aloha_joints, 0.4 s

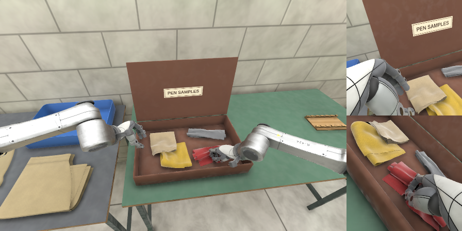R joints 23 67 -45 110 -126 53 -152, 463 -279 839, -20 0 -98, 92 34 -19, 0, tips 28 93 110, 25 102 116, 5 91 121, -15 84 115. L joints 54 57 -59 121 -138 60 -91, 540 74 994, 0 -44 -90, -100 0 0, 35, tips 14 -25 134, 25 -76 135, 7 -76 135, -11 -44 72. Torso joints 807. Base. Camera 135 -10 1511, 72 -9 -69, -12 -99 0
[0.934, 0.989, -1.037, 2.110, -2.409, 1.044, -1.593, 0.34, 0.014, -0.025, 0.134, 0.025, -0.076, 0.135, 0.007, -0.076, 0.135, -0.011, -0.044, 0.072, 0.393, 1.163, -0.789, 1.928, -2.199, 0.922, -2.656, 0.00, 0.028, 0.093, 0.110, 0.025, 0.102, 0.116, 0.005, 0.091, 0.121, -0.015, 0.084, 0.115, 0.807, 0.000, 0.000, 0.000]

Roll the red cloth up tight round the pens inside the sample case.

[0.934, 0.989, -1.037, 2.111, -2.410, 1.045, -1.592, 0.34, 0.015, -0.025, 0.134, 0.026, -0.076, 0.136, 0.007, -0.076, 0.135, -0.011, -0.044, 0.071, 0.419, 1.168, -0.808, 1.907, -2.101, 0.973, -2.689, 0.00, 0.028, 0.093, 0.109, 0.025, 0.091, 0.113, 0.005, 0.091, 0.120, -0.015, 0.085, 0.115, 0.807, 0.000, 0.000, 0.000]
